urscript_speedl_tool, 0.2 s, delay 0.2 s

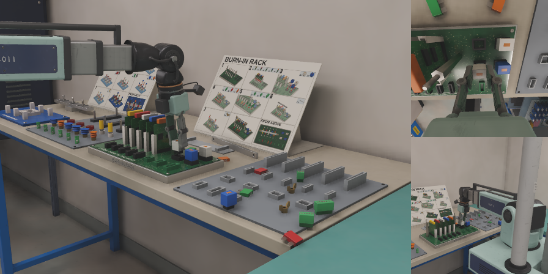R -73 322 1214, 11 99 9, 69 -1 -72, 27. Base. Camera 390, 0 25 97, 100 0 0

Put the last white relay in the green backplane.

speedl(in_tool([0.000, 0.006, 0.010, 0.00, 0.00, 0.00]), a=5)
rq_move(254)
set_base([0.000, 0.000, 0.00])
